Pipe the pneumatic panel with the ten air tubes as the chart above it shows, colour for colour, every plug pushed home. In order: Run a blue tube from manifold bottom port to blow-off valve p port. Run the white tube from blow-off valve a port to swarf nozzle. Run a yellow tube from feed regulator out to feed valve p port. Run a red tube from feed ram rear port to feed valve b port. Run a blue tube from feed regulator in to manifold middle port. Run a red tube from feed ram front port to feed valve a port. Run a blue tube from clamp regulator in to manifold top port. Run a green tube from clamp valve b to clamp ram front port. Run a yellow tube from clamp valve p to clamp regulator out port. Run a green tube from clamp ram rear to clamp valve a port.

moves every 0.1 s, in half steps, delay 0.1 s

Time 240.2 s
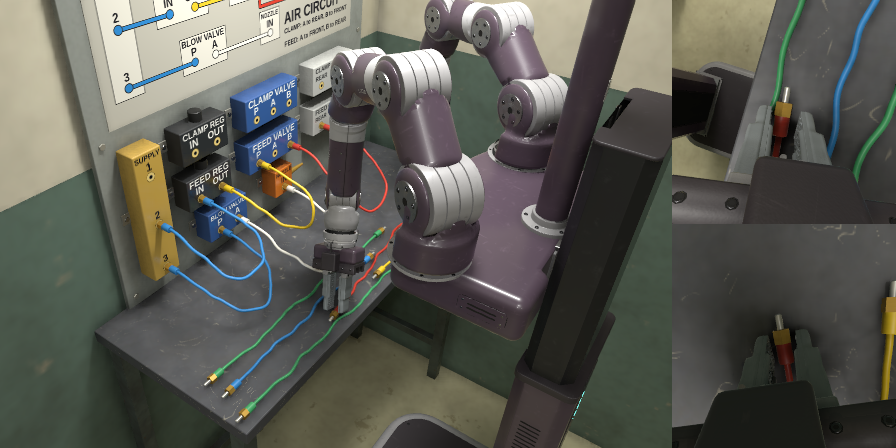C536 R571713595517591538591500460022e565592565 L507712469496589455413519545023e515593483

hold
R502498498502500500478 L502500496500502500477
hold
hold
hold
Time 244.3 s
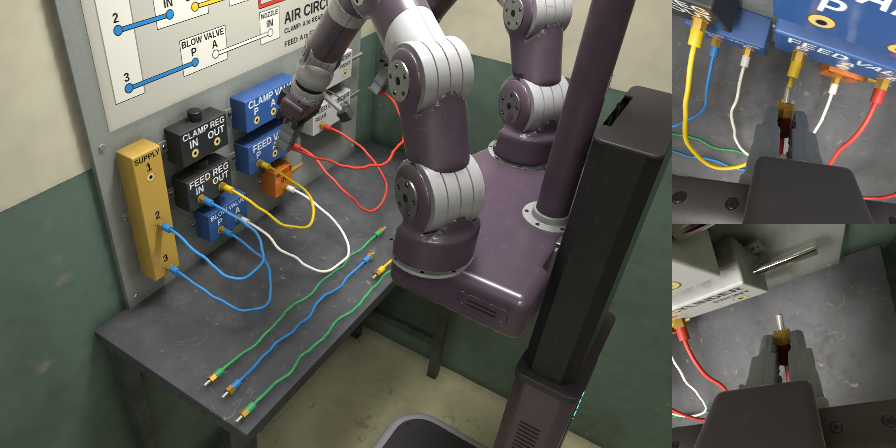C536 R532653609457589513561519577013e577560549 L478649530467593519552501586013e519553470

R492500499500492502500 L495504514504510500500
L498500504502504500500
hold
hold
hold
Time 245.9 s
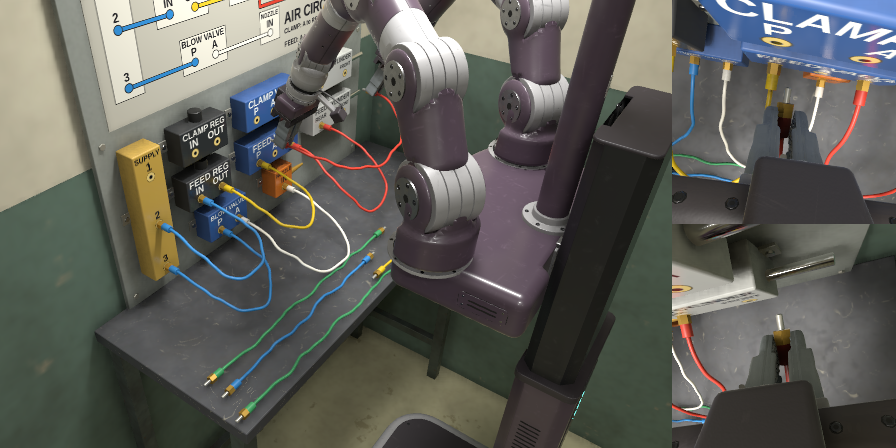C536 R529655608455589510557520580013e576562550 L477651534469592522557500582013e519555473

R475532466 L520540524
R475536462498498500500 L522542528
R475534464 L520540526
R476528474500500498500 L512534525
R477520486 L504526520
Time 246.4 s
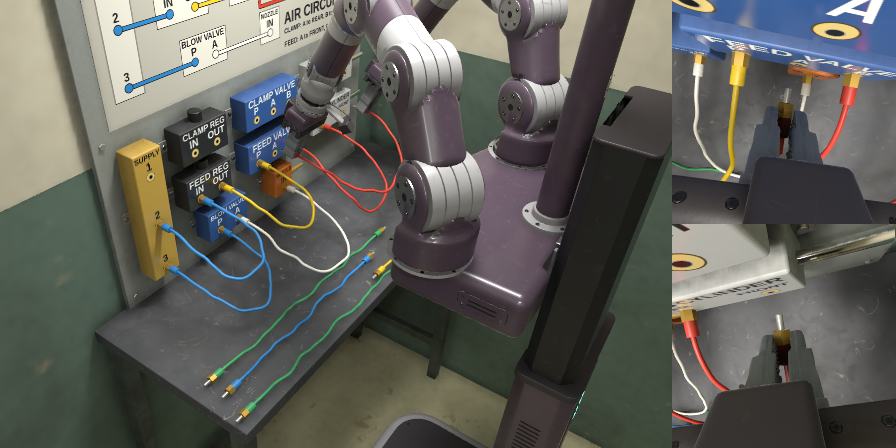C536 R523664600455589509556520580013e572565549 L482661541469592522557500582013e519562480

R481510494500500500500 L495514512
R488504499 L493504507
L494498502
hold
R502496498
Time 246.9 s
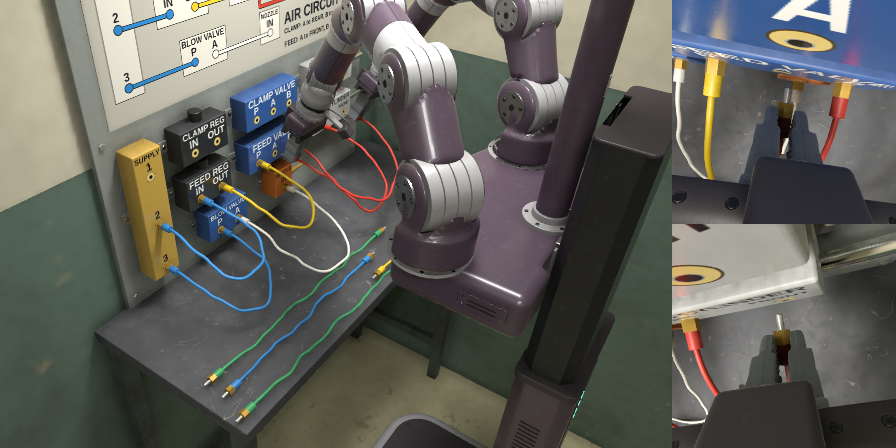C536 R519667599456589509557520580013e569567549 L481665545469592522557500582013e518566483

hold
R500498498
R500498500 L500498496
R503496508 L493498491
R503494514 L487498489
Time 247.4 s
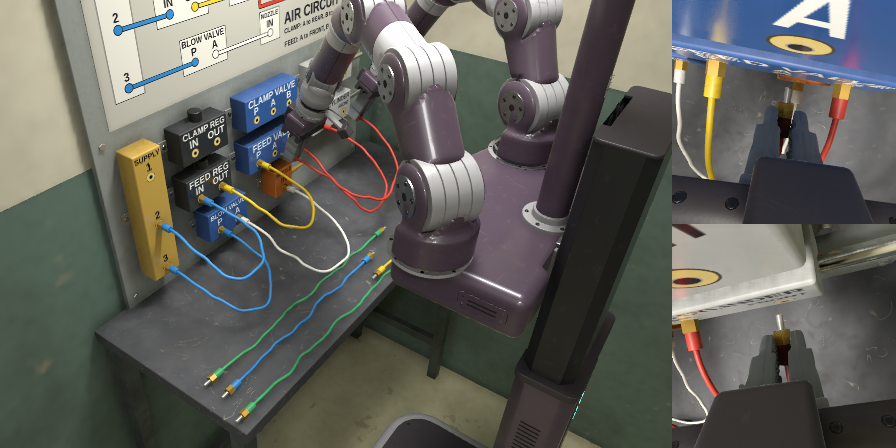C536 R519667600456589509556520580013e569567550 L481665545469592522557500582013e518566483

R499496510 L487498493
R494498504 L490498499
R494500502 L492500501
R494500502 L494502502
R492498503 L492500503
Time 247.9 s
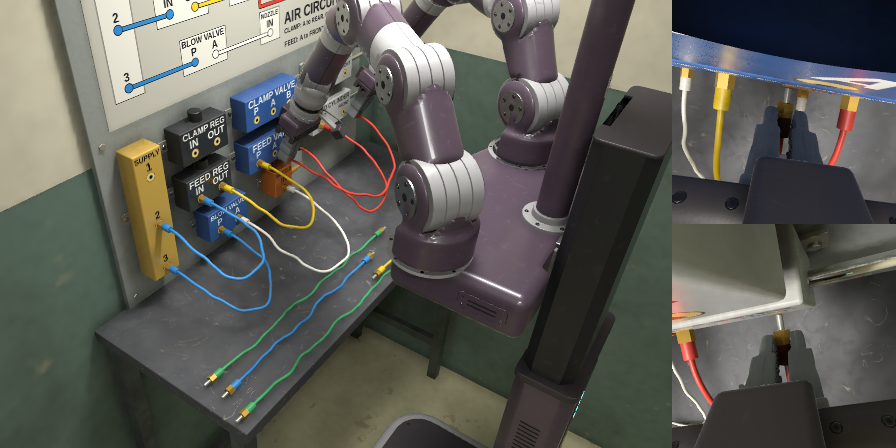C536 R518667603456589509556520580013e568569552 L478666545469592522557500582013e516567483

R490498505 L490498503
R487500507 L487498507502500502500
R487498509 L483498511
R489498509
L483498511
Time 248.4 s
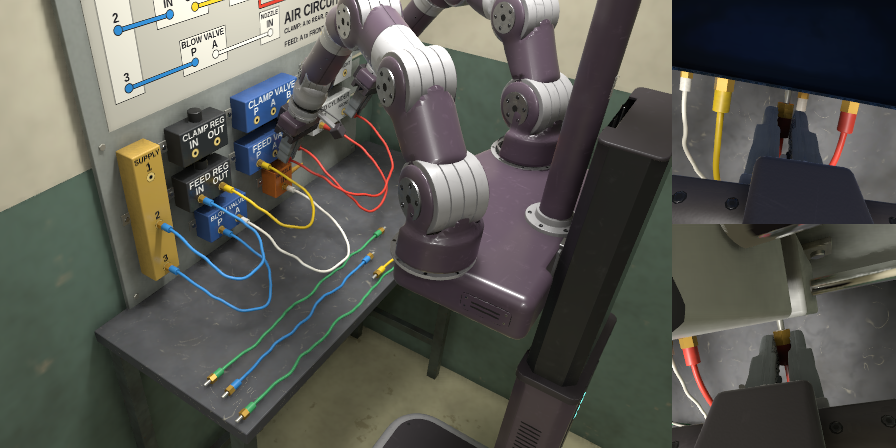C536 R516667603456589508556520580013e567570553 L477666545470593521557500582013e515569484

hold
hold
L490498505
L498498500
L510496495
L519496492
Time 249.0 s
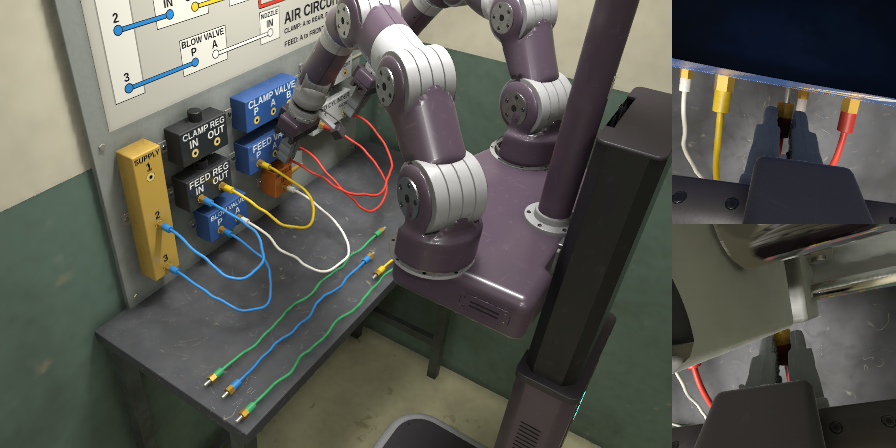C536 R516667604456589508556520580013e567570553 L477666545469592522557500582013e516568483

L520498494
L514498501
hold
L502498500
hold
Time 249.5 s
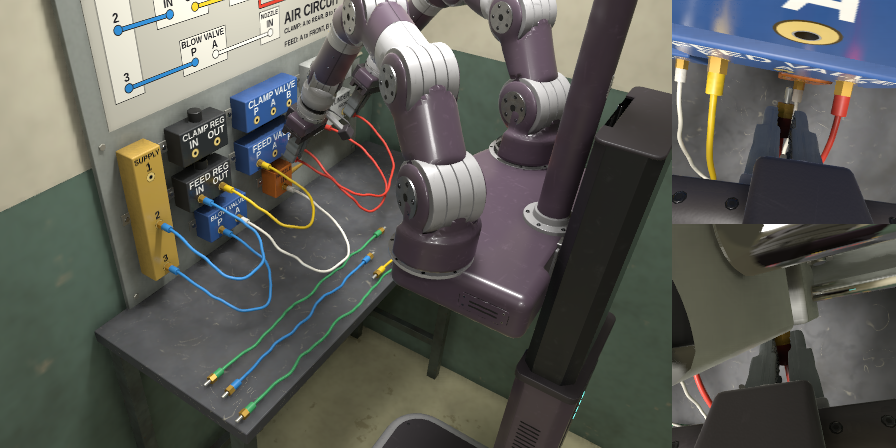C536 R516667604456589508556520580013e567570553 L481665544468592523557500582013e518567483

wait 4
L498500500
hold
L498498498
hold
hold
L492496497
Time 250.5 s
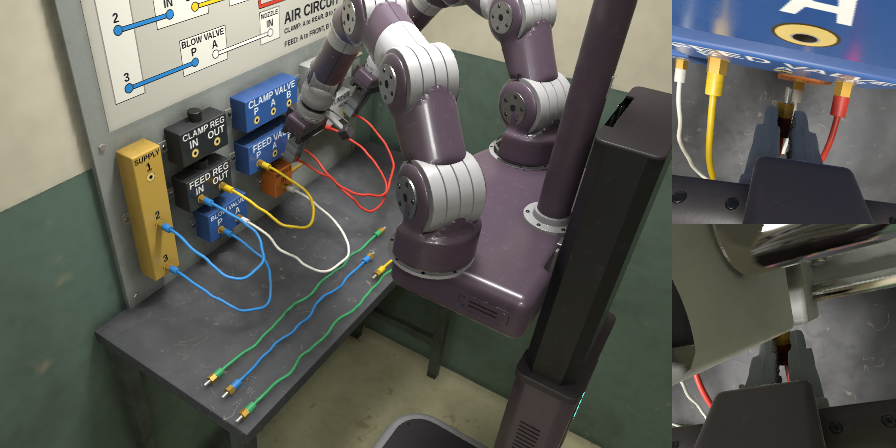C536 R516667604456589508556520580013e567570553 L481665545468592523557500582013e518567483

L483496493
L484498497
L490500501
L492500503
L492502503
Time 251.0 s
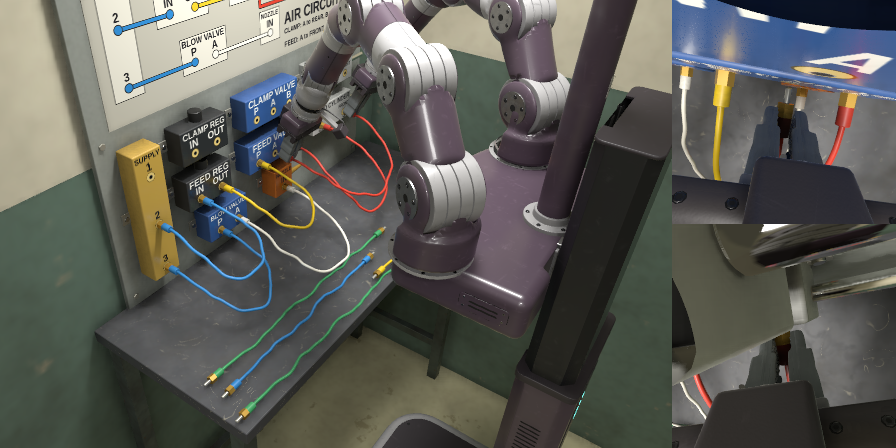C536 R516667604456589508556520580013e567570553 L478665544468592523557500582013e517567483

L492502503
L490500505
L487498507
L483498509
L487500507
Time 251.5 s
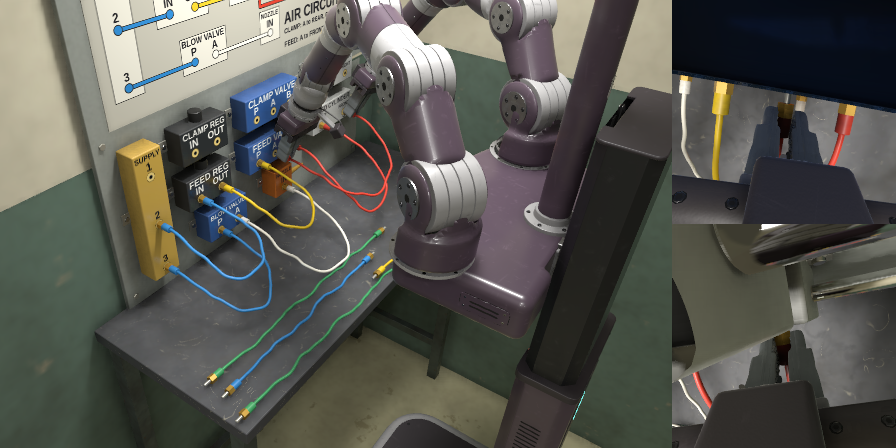C536 R516667604456589508556520580013e567570553 L477665545468592522557500582013e516568484

hold
hold
R489498507 L487500507
R481498514 L479500514
R475498516 L473500516
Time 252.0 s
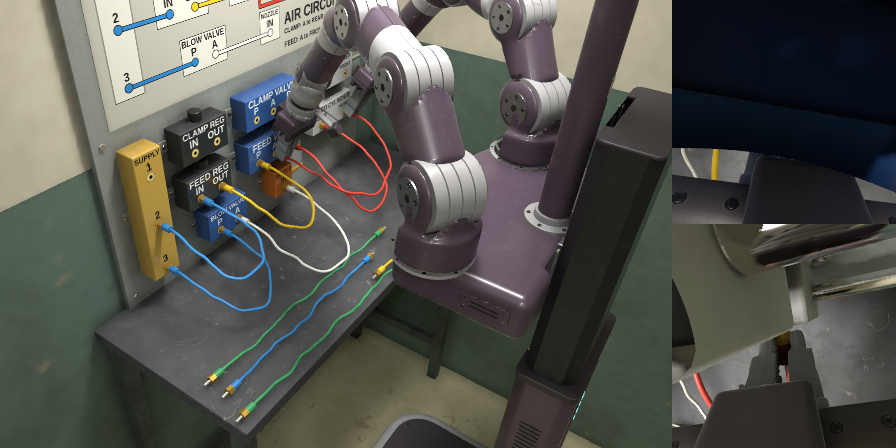C536 R516667604456590508556520580013e567570553 L476665546469592522557500582013e515569484

R473500518 L471500518
R479498516 L475500516
hold
R479498516
hold
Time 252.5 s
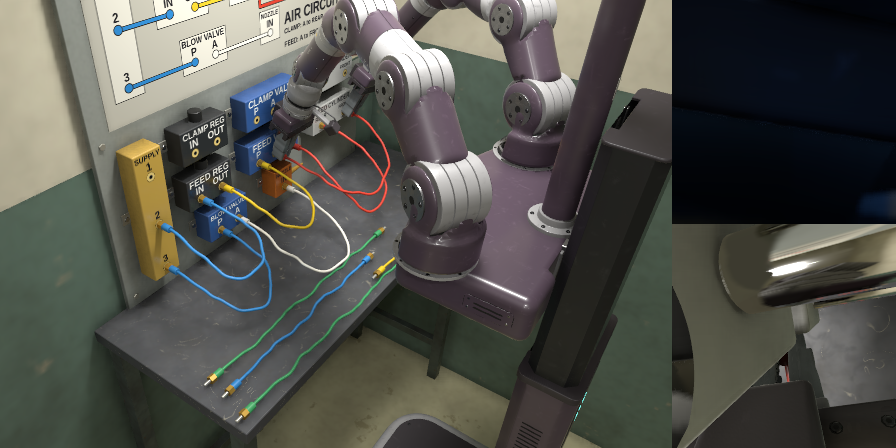C536 R515667604457590508556520580013e565572554 L475665547470593521557500582013e513571485

hold
R491500507 L489500507
R500500500 L500500500
R504498498 L502500498
L502500496
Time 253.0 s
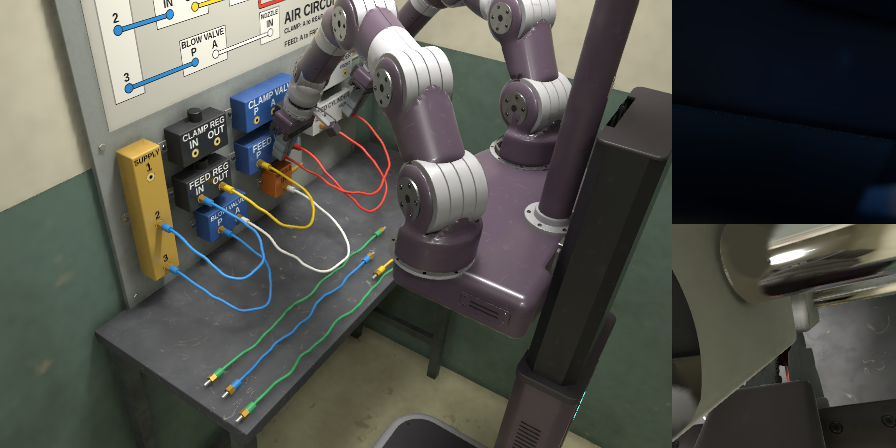C536 R515667604456589509556520580013e567570553 L475665547469592522557500582013e515569484

R498498500 L498500498
R494498502 L494500501
L494500502
hold
hold
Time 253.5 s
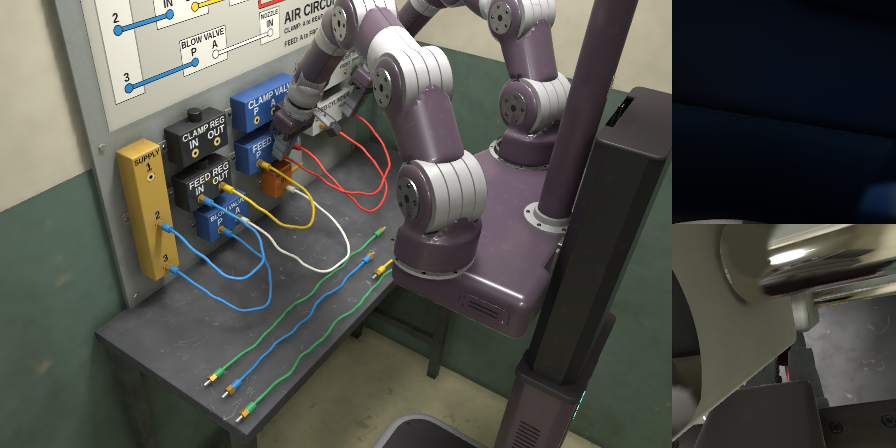C536 R515667604456589509556520580013e566570553 L475665547468592522557500582013e515569484

R496498502502500500513 L496500502502500500513
hold
L498500498
hold
R502496500 L502492496
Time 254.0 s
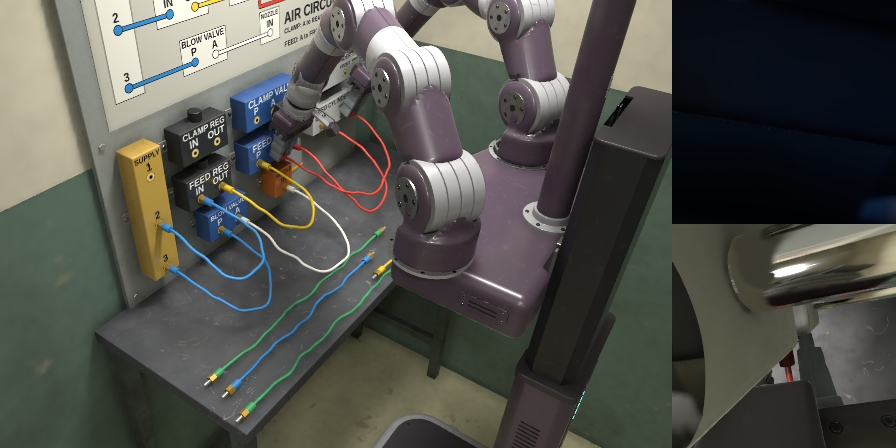C536 R515667605456589509556520580026e566570553 L474665547469592523557499582026e514570484

R506488499 L503486494
R513476493500502502500 L505476484
R523468482500506500500 L505466467500496500500
R527472462502512498500 L501464446500488500500
R525482438502518498500 L490472425500480502500
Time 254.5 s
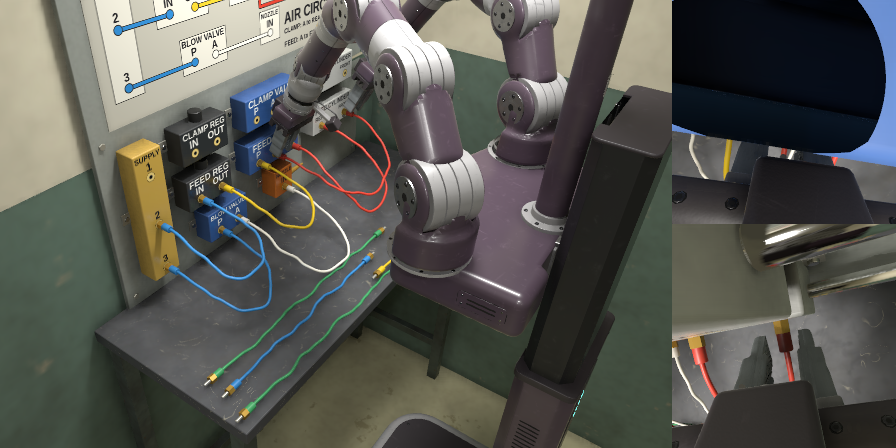C536 R519662601457589511560519578026e570564548 L475659541468592522554499584026e516562479

R523496420500524496500 L478482408498474502500
R522508408500530496500 L471490396498470500500
R520514400500532496497 L469494390498468500500
R521516398499532494500 L468496388498466500500
R523516396499532494500 L470496388498466500497
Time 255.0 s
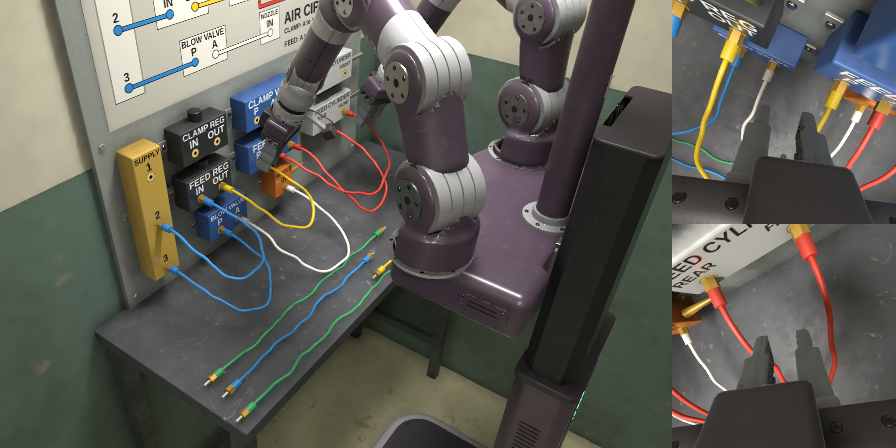C536 R524663580463590522578517561023e572557534 L468656517463592513532499595026e516555469

R523516398500532496500 L470496388498466502500
R523516398500532496500 L470496388498466502500
R523516398499532494500 L470496388498466502500
R523516398499532494500 L468496388498466502500
R524516400498532496500 L468496388498466500500
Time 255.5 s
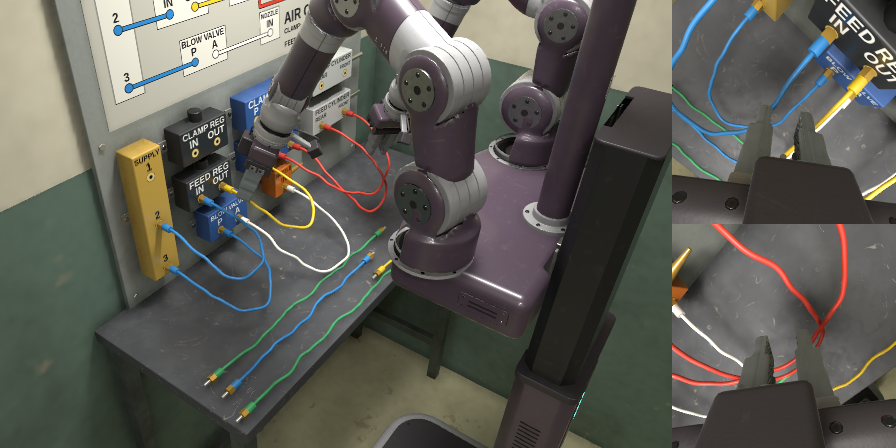C536 R530667553476591533593512534023e571552518 L460656487460592501502500600023e514551455

R524516400498532496500 L470496388498466500500
R524516400499532494500 L472496388498466502500
R518520408499532494500 L479506391498466502500
R509526421500532496500 L485520399498464502500
R497534440498534496500 L494540410498464502500
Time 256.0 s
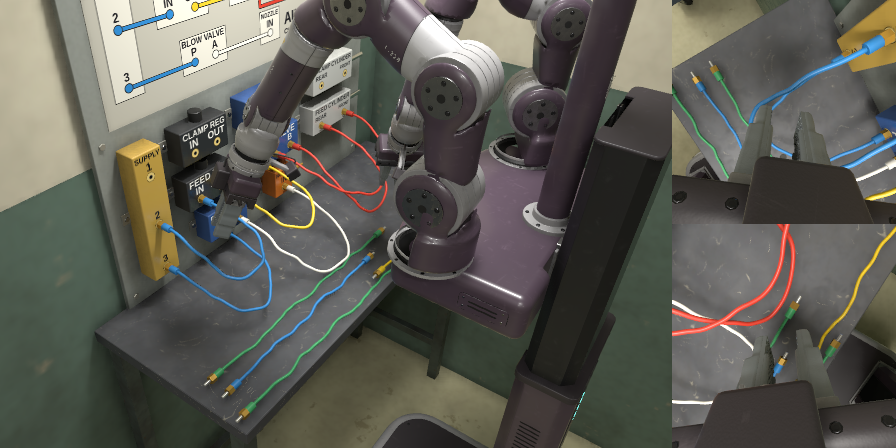C536 R536672527491592539600508504023e562552504 L453656458461591489471499596023e513549443

R485542461498536496500 L503558419498462502500
R476548474498538496500 L512574425498462500500
R474548480500538496500 L516580428498462502500
R474548480500538496500 L520582430498460502500
R474548480500536496500 L522582430498460502500
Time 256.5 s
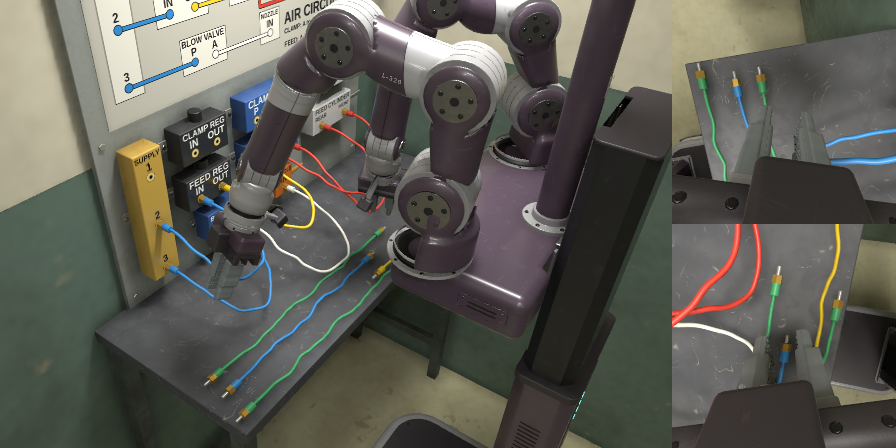C536 R531684518509591540595504469023e545562496 L455675437467591476440500580023e507561439

R474550482500534496500 L520582434498464502500
R479552486500530496500 L517582442498468502500
R485554489500524498500 L514576457498476502500e465562493
R491556493500516500500 L512568471500484502500
R496548496 L507554485500492502500
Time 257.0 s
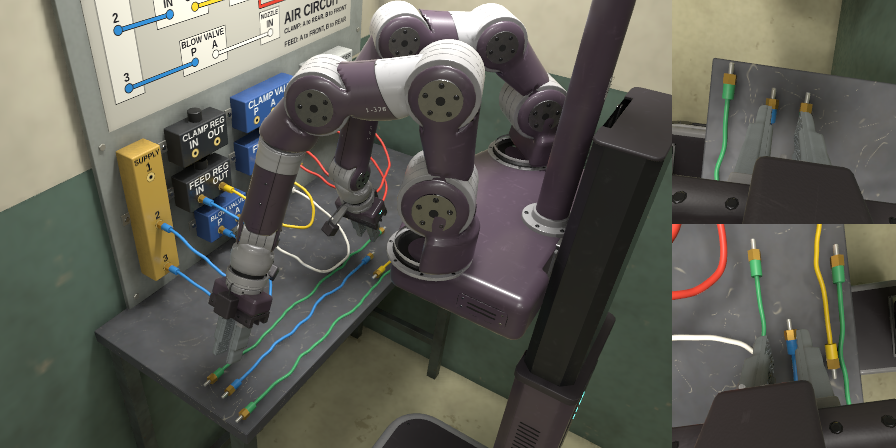C536 R526699514524590536583500444023e531578495 L459697422475591466420500560023e500579436

R500534500498502502500 L506536496e482532504
R504518500e492512503 L506520499e486518503
R502506500e496504500 Le494508501
Re500500500
L502498500
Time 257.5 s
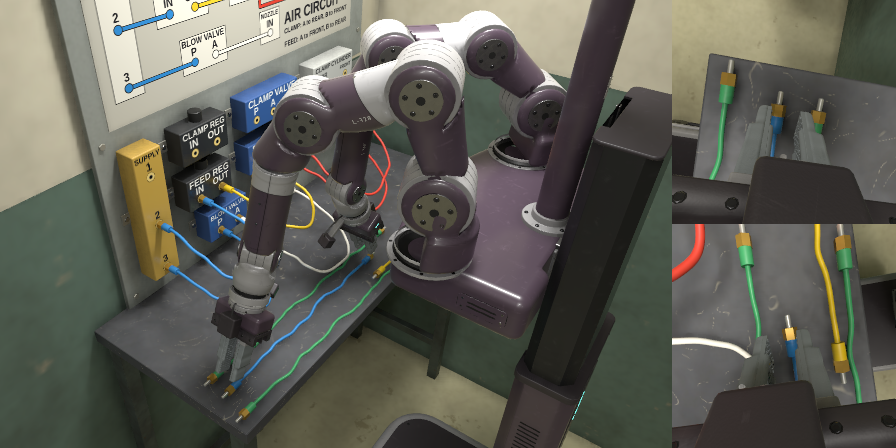C536 R525705514524591535581500442023e527585494 L459705421475591466418500558023e496587436

hold
hold
hold
R504500504 L504498504
hold
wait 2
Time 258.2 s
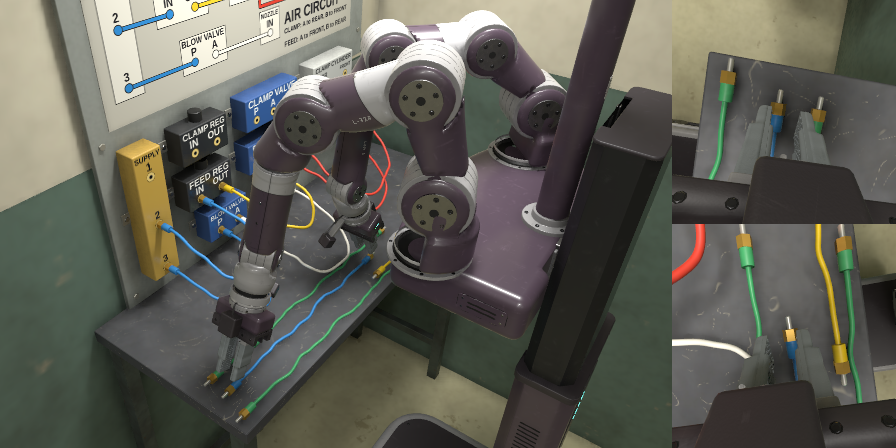C536 R525705514524591535582500442023e527585495 L460705421475591466418499558023e496587436

R504510496 L506508498500498500500
R507520493 L510520497
R507526493 L508528497500498500500
R504528496 L506528499e484524503
R502524500 L506524499
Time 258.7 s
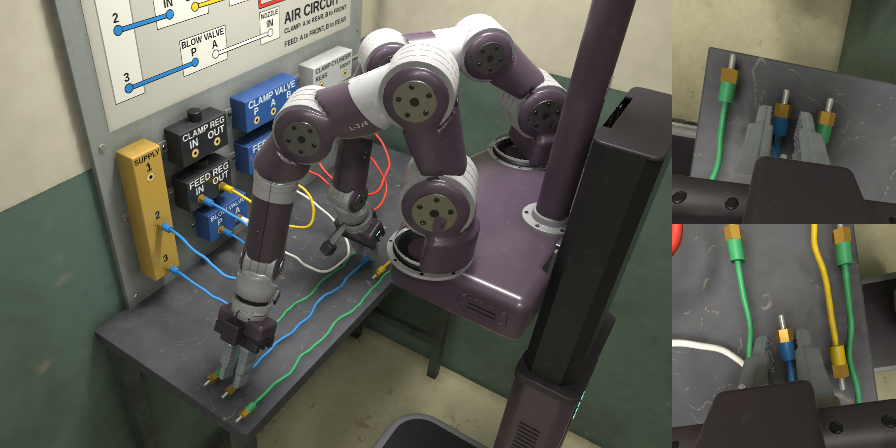C536 R526711512524591535582500442023e526590493 L461711420476591465417500556023e494592436

R502518500 L502516500500500500500
R504510500 L502508500
hold
hold
R502500502500498500477 L504498500500500500477
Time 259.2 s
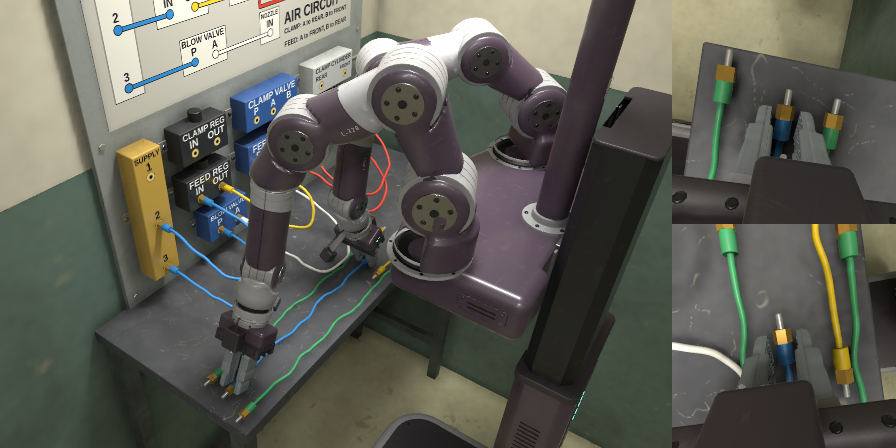C536 R526714512524591535582501442023e526593493 L461713420476591465417500556023e493594436

hold
R502500502500500500500
hold
hold
hold
R506492499 L504492500
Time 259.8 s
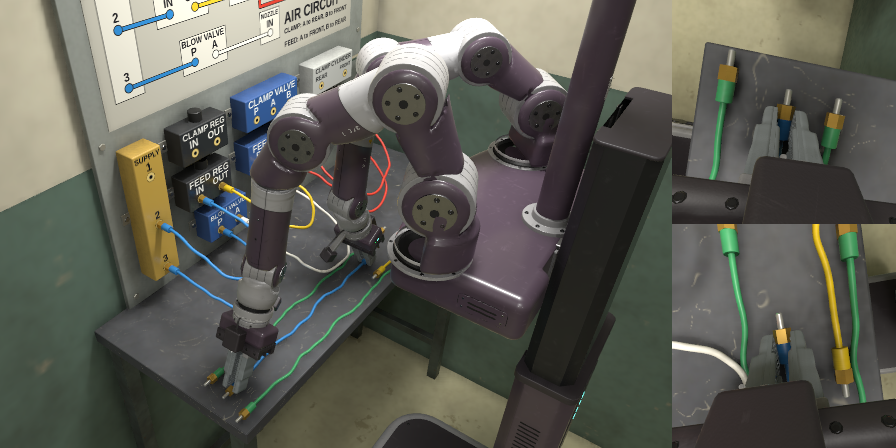C536 R526713512524591535582500443013e526593493 L461713420476591465417500556013e493594436

R508480497 L506480498
R509462493500498500500 L510460495500502500500
R511446491500494502500 L516444495500506500500
R511432487498488504500 L518430498500514500500
R507424485499480508500 L516422503502520500500
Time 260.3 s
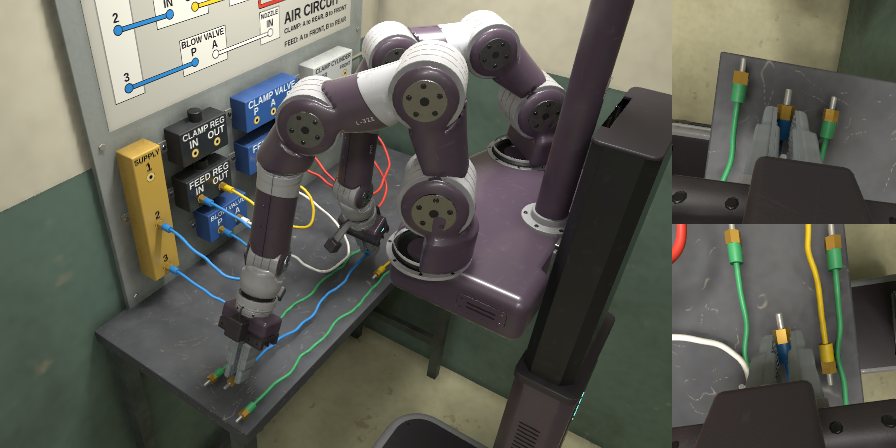C536 R528704511522591535584501446013e528585492 L463704420475591467420499559013e497587435

R499426484499474510500 L509418511504526500500
R491432483499468510500 L498418518504530500500
R481442486499464512500 L478418528504532500500
R475452486499464512500 L465420537504532500500
R471458486497466512500 L455420542504530500500
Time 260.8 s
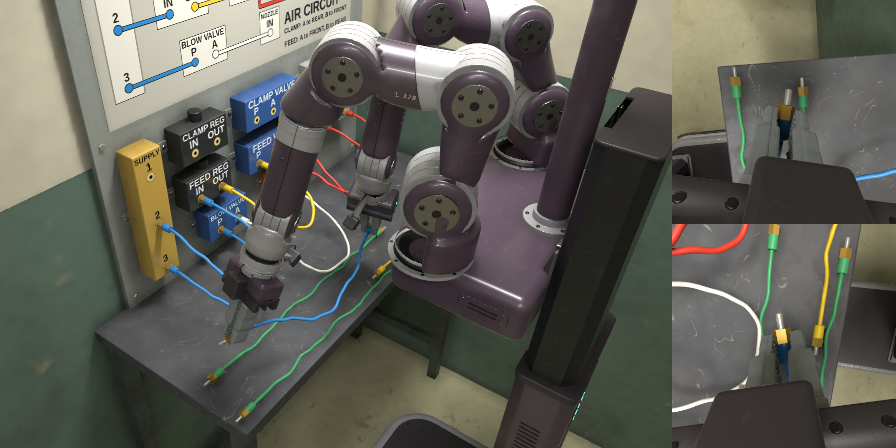C536 R524685506499593537596511474013e543564488 L460679426466592479441496580013e508563432

R471462486497466512500 L450422544504530500500
R473462486497464514500 L450422544504530500500
R473462486497466514500 L450422544504530500500
R475464486499468512500 L453424542504528502500
R477468486499470512500 L457430540504526502500
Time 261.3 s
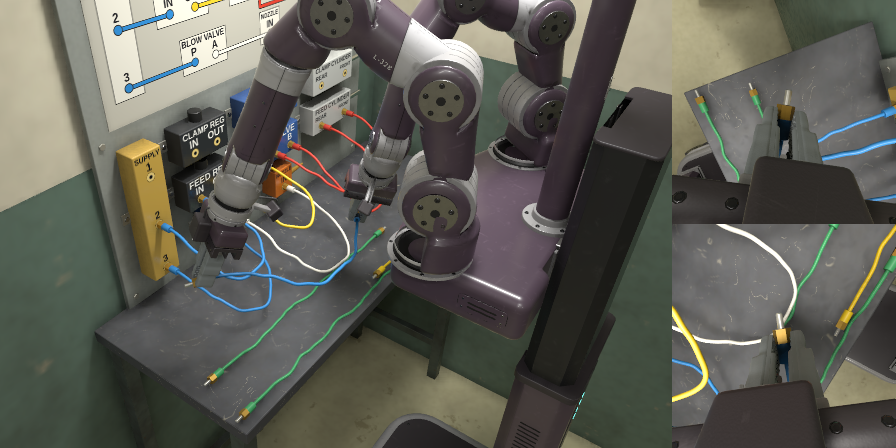C536 R516676502478592532598522503013e552558489 L448661436462592491462494592013e504549433

R477470488497472512500 L459434538504524500500
R477470490497472510500 L461440535504524500500
R477468490499472510500 L463442535504524502500
R467462493499472512500 L465442535504528502500
R455454496497472512500 L469446535506530501500
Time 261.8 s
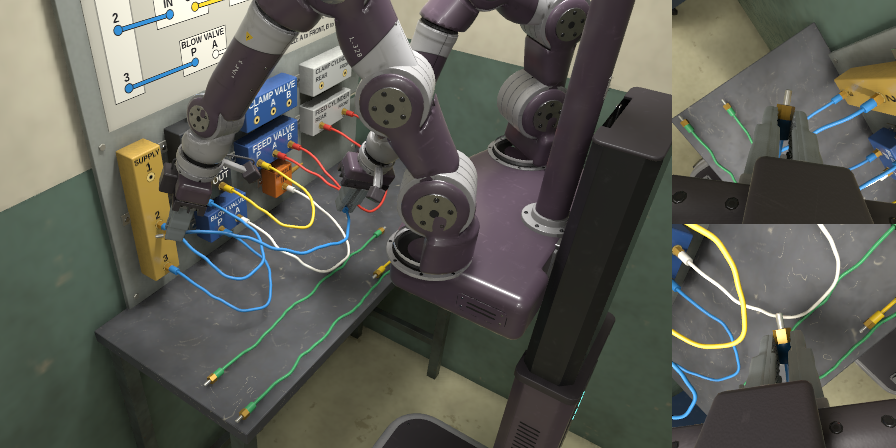C536 R508666499460589521589533531013e562553493 L436642446461592504486490599013e505539433

R440448503497472510500 L475456532506532501500
R427446510499472510500 L480468528506534501500
R421444515499474512500 L482474524506536501500
R419442515499476512500 L484476523506536501500
R421440515499476510500 L488476521506534499500
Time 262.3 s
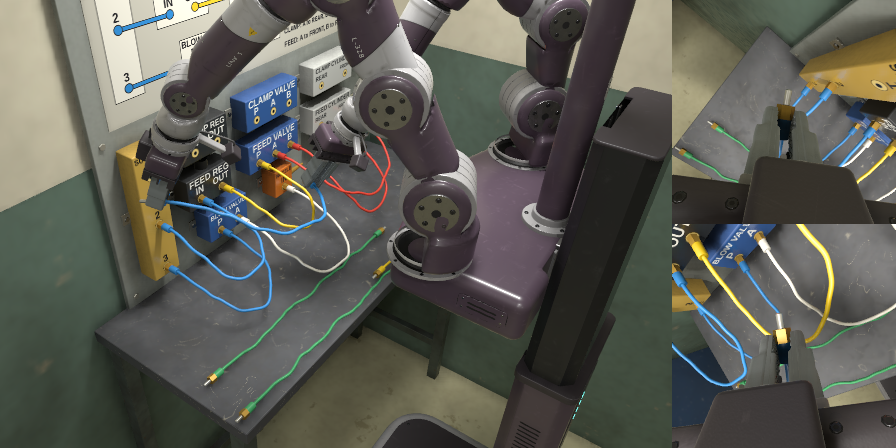C536 R488652501448585507575542551013e560547499 L430634453464591520518485597013e505539431

R421440515499474510500 L490478521504534502500
R419438515499474512500 L488476521504534502500
R419436515499476512500 L490476521506534501500
R425440512499478512500 L492478519506532499500
R435448512499480510500 L491482517504528500500
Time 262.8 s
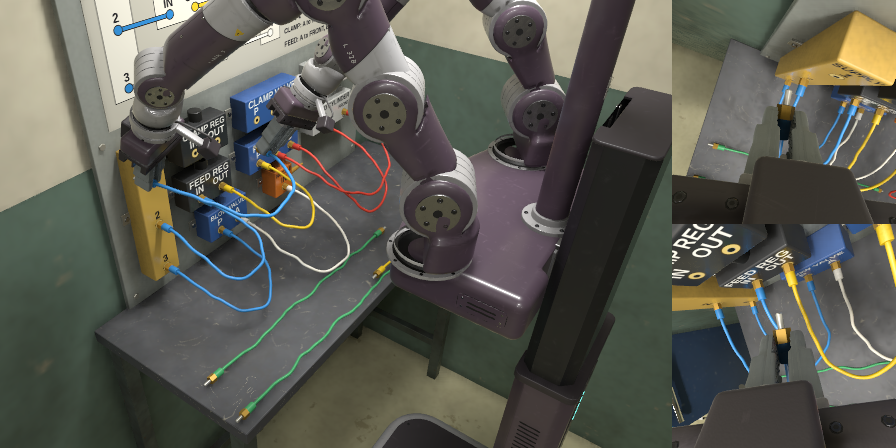C536 R468639505442581495559547565013e553543504 L426628458472590533545482588013e502540430

R453458510499484508500 L495486512502520502500
R470470507499490506500 L499488508502512502500
R488484503 L502492504502506500500
hold
hold
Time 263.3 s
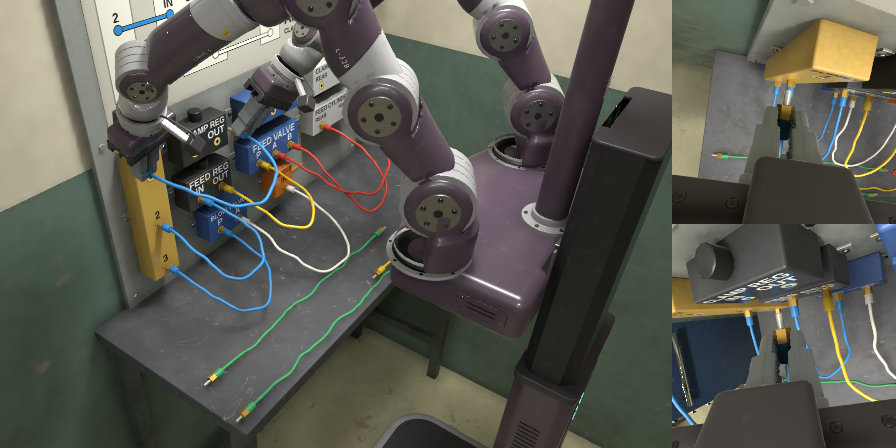C536 R459632506439578488550550570013e550545507 L425626461477589539556480580013e499542430

hold
R495502490 L509506507
R486508481 L515516517500500502500
R479514470 L522526526
R473516462500498500500 L527532534502500502500
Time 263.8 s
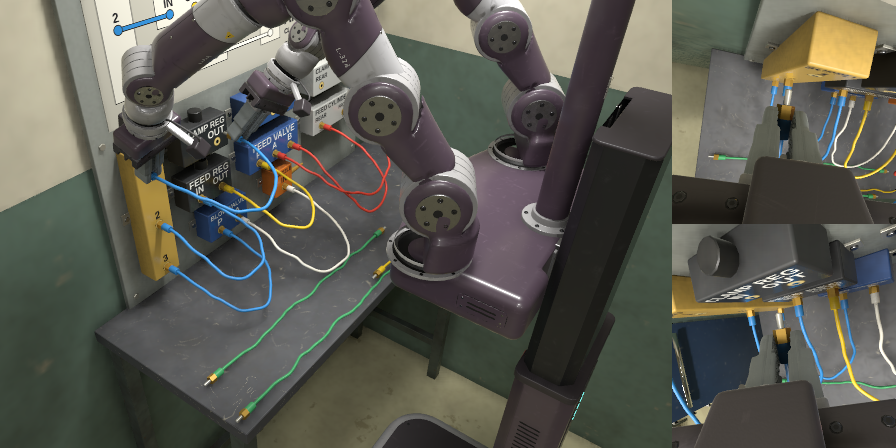C536 R456633503439578488550550570013e548546506 L426629463476589539556480580013e499542431

R470518458 L529536538502500502500
R470518458 L527534536502500502500
R471514470 L519528533
R474510482 L510520527500500502500
R482504496 L502510518
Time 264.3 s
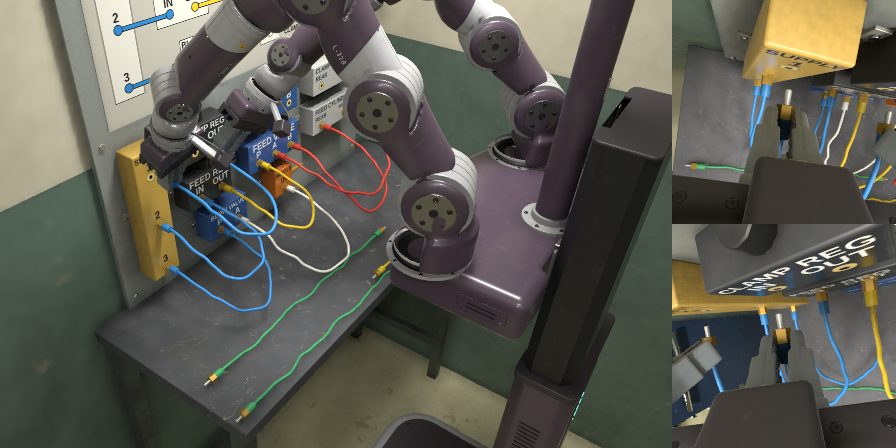C536 R448638494439578487550550571013e541552501 L432638472475588540557480580013e499543435

R490502503 L495504510
R498500504
hold
hold
hold
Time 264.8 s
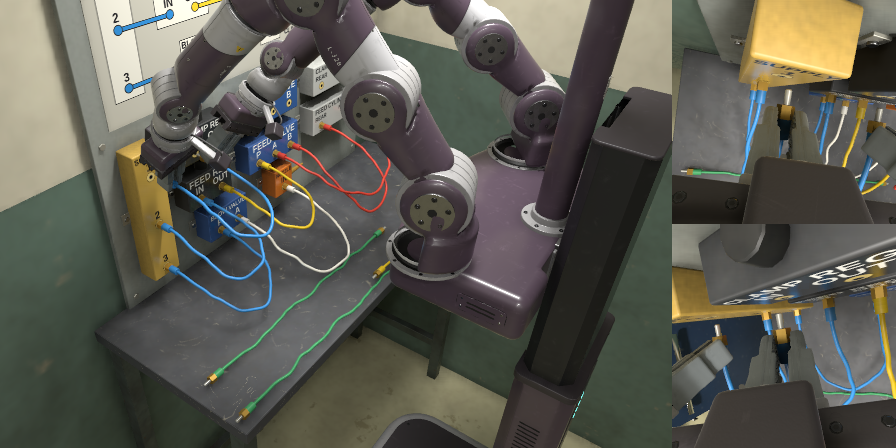C536 R445639494439578487550550571013e538555501 L431639474474588540557480580013e497544437

hold
hold
R503500508 L496496496
R503500516 L489494493
R499500514 L490496497
R497500508 L494498502
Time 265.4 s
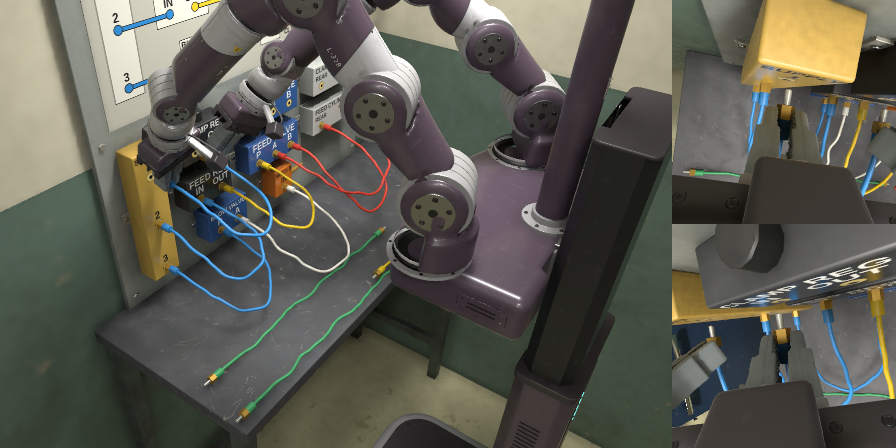C536 R445640496439578487550550571013e538555502 L429639473474588540557480580013e496545436

R497500506 L495500506
R497500506 L495500506
R495500506 L495500506
R495500506 L495498506
R493498509 L489498511
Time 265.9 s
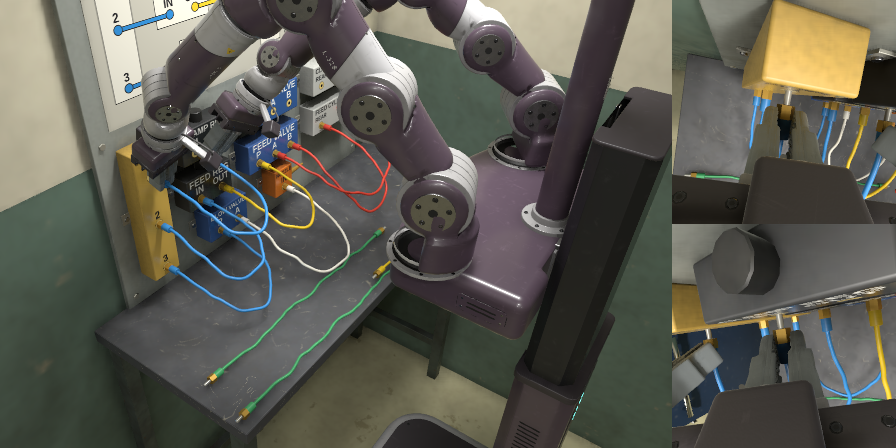C536 R443640497439578487550550571013e537556503 L427639474475588540557480580013e495546437

R489498511 L487500511
R491498509 L491500509
hold
L497500506502498502500
hold
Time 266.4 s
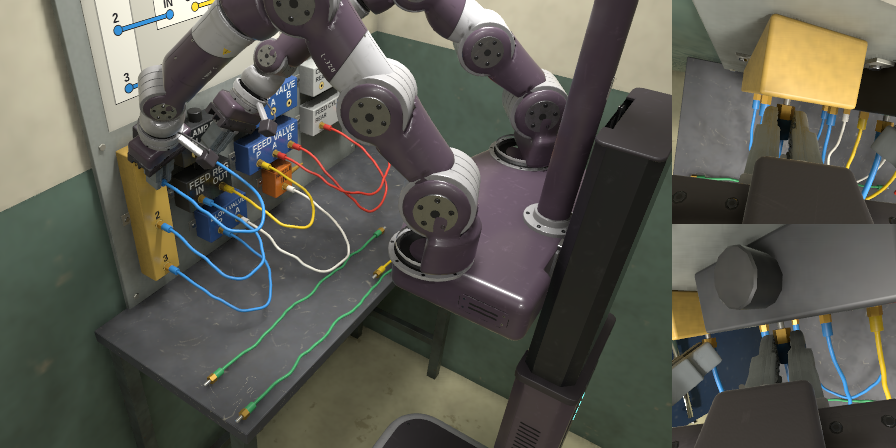C536 R442640498439578487550550571013e536558504 L426639475475588540557480580013e493547438

hold
R489498511 L489500511
R481498516 L481500516
R477498518 L478500520500500502500
R474498520 L474500522
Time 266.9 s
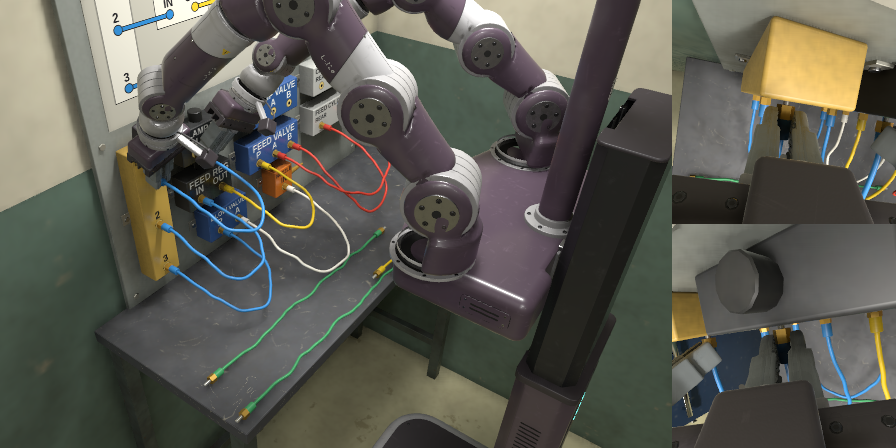C536 R441640498440579486550550571013e534559504 L425639476475588540556480580013e492548439

R475498518 L477500518
L477500518
R477498516
hold
hold
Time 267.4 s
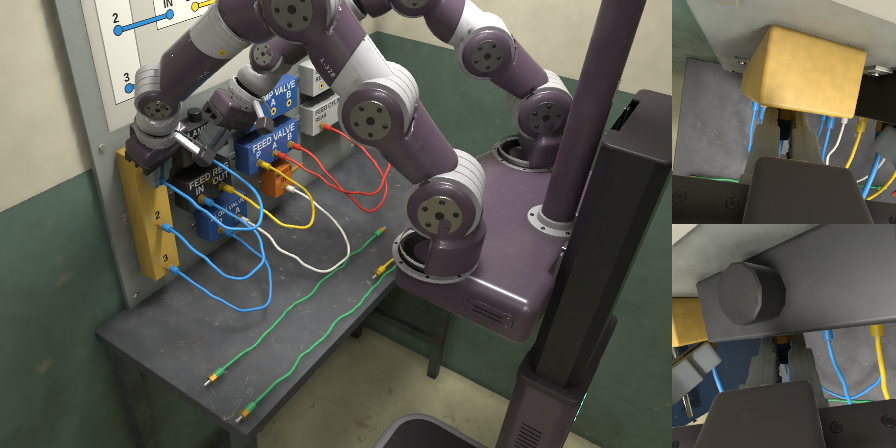C536 R441640499441579486550550571013e533560505 L425639476476589539556480580013e491549439

R491498507 L491500509
R502498500 L502500500
R506498498 L506500499
hold
R502498502 L502498502
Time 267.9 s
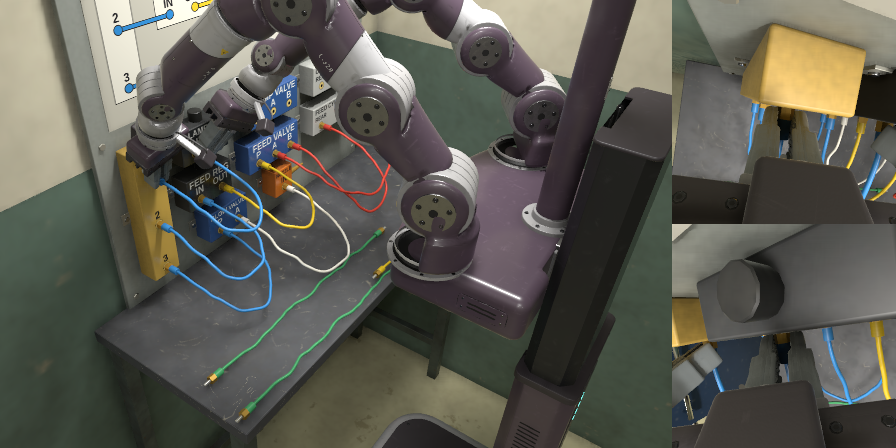C536 R441640499439578487550550571013e535558504 L425639476474588540557480580013e493547438

R498498504 L498498504
L499498506
R498498504
hold
hold
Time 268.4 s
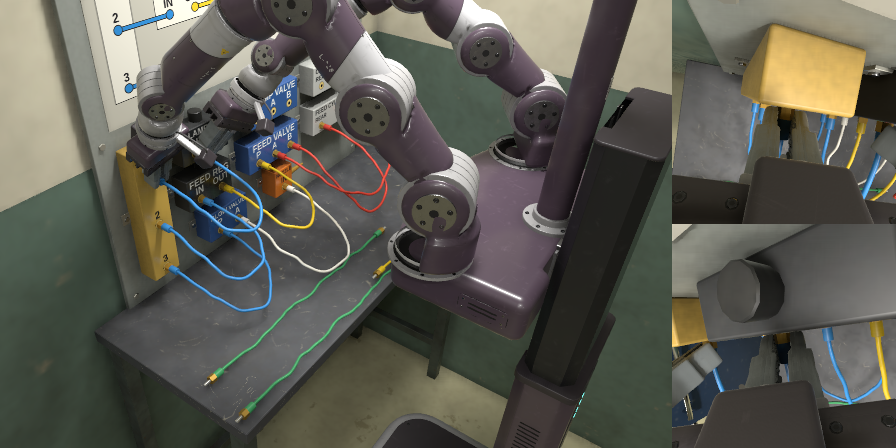C536 R441640499439578487550550571013e535558504 L425639476474588540556480580013e493547438

R498498504500500500513 L500500504500500500513
hold
hold
hold
R506494501 L504492498
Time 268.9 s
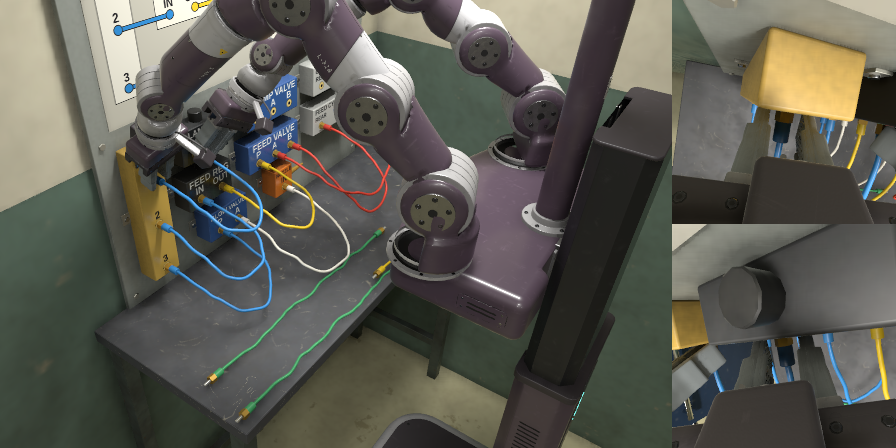C536 R440640499439579487550550571026e535558504 L424640476474588540556480580026e493547438

R512488503 L505484494
R525482506498502500500 L511478485500498502500
R539476509498504498500 L516472475500494502500
R555484509498506496500 L523480462498488500500
R567500510497510492500 L530496449496480498500
